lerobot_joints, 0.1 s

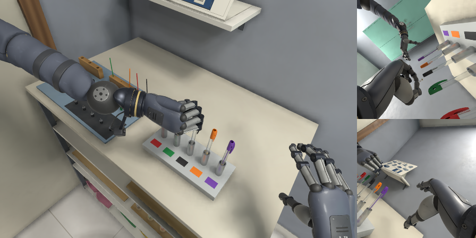R joints 11 61 -40 94 27 38 29, 541 -253 180, 67 60 -43, 32 28 90, 96, tips 15 -12 123, 21 106 124, 4 106 125, -13 107 122, -28 104 102. L joints 63 39 -98 107 -60 -20 40, 554 -21 195, 93 -33 -13, 34 94 0, 0, tips 18 -37 106, 19 -51 108, 7 -44 70, -10 -40 62, -21 -40 56. Torso joints 816. Base. Camera 214 -182 553, 58 38 -72, 61 -79 8
{"right_j1.pos": 11.3, "right_j2.pos": 61.2, "right_j3.pos": -39.7, "right_j4.pos": 93.9, "right_j5.pos": 27.0, "right_j6.pos": 37.8, "right_j7.pos": 29.1, "right_grip.pos": 100, "right_thumb_x.pos": 15.0, "right_thumb_y.pos": -12.1, "right_thumb_z.pos": 123.1, "right_index_x.pos": 21.1, "right_index_y.pos": 105.7, "right_index_z.pos": 124.2, "right_middle_x.pos": 4.0, "right_middle_y.pos": 106.4, "right_middle_z.pos": 125.3, "right_ring_x.pos": -12.5, "right_ring_y.pos": 106.7, "right_ring_z.pos": 121.6, "right_little_x.pos": -28.2, "right_little_y.pos": 104.4, "right_little_z.pos": 102.2, "left_j1.pos": 63.3, "left_j2.pos": 39.3, "left_j3.pos": -98.2, "left_j4.pos": 106.9, "left_j5.pos": -60.4, "left_j6.pos": -19.6, "left_j7.pos": 40.2, "left_grip.pos": 0, "left_thumb_x.pos": 17.5, "left_thumb_y.pos": -36.6, "left_thumb_z.pos": 106.2, "left_index_x.pos": 19.2, "left_index_y.pos": -50.7, "left_index_z.pos": 107.9, "left_middle_x.pos": 6.6, "left_middle_y.pos": -43.8, "left_middle_z.pos": 70.3, "left_ring_x.pos": -9.5, "left_ring_y.pos": -40.4, "left_ring_z.pos": 61.8, "left_little_x.pos": -21.5, "left_little_y.pos": -39.5, "left_little_z.pos": 56.1, "t1.pos": 815.8, "forward.pos": 0.0, "left.pos": 0.0, "turn_left.pos": 0.0}

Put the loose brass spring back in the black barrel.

{"right_j1.pos": 11.3, "right_j2.pos": 61.2, "right_j3.pos": -39.7, "right_j4.pos": 93.9, "right_j5.pos": 27.0, "right_j6.pos": 37.8, "right_j7.pos": 29.1, "right_grip.pos": 100, "right_thumb_x.pos": 14.9, "right_thumb_y.pos": -12.0, "right_thumb_z.pos": 123.1, "right_index_x.pos": 21.1, "right_index_y.pos": 105.6, "right_index_z.pos": 124.3, "right_middle_x.pos": 3.9, "right_middle_y.pos": 106.3, "right_middle_z.pos": 125.3, "right_ring_x.pos": -12.6, "right_ring_y.pos": 106.7, "right_ring_z.pos": 121.6, "right_little_x.pos": -28.2, "right_little_y.pos": 104.3, "right_little_z.pos": 102.2, "left_j1.pos": 63.4, "left_j2.pos": 38.9, "left_j3.pos": -98.0, "left_j4.pos": 106.8, "left_j5.pos": -60.5, "left_j6.pos": -19.2, "left_j7.pos": 40.3, "left_grip.pos": 1, "left_thumb_x.pos": 17.7, "left_thumb_y.pos": -38.6, "left_thumb_z.pos": 105.0, "left_index_x.pos": 19.7, "left_index_y.pos": -49.3, "left_index_z.pos": 106.1, "left_middle_x.pos": 6.5, "left_middle_y.pos": -43.7, "left_middle_z.pos": 70.3, "left_ring_x.pos": -9.6, "left_ring_y.pos": -40.5, "left_ring_z.pos": 62.4, "left_little_x.pos": -20.9, "left_little_y.pos": -39.5, "left_little_z.pos": 56.7, "t1.pos": 815.8, "forward.pos": -0.2, "left.pos": 0.0, "turn_left.pos": 0.0}
